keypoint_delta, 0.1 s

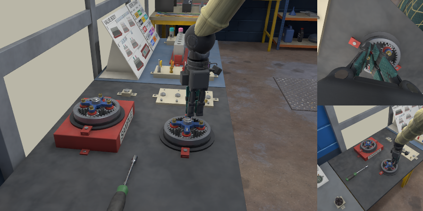R 115 438 790, -1 100 0, 14 1 -99, 10. Base. Camera 509, 0 47 88, 100 0 0

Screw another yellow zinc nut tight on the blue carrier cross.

R501499500501501490498501509 B500500500
